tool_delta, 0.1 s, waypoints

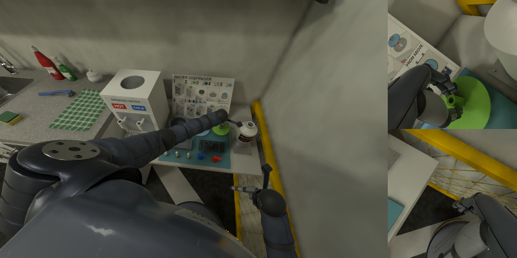R 222 643 122, -49 81 32, 85 53 -4, 96, tips 15 -12 123, 21 106 124, 4 106 125, -13 107 122, -28 104 102. L 185 688 527, -5 100 3, -44 0 -90, 15, tips 15 -30 124, 24 -60 126, 6 -60 125, -10 -40 66, -21 -39 59. Base. Head 28 54. Camera 763, 0 81 59, 100 0 0

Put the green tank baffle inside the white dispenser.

R499500499 L500500500500499501485t501485496i498508497m500507497r500500497l500500498 B500500500 E500500
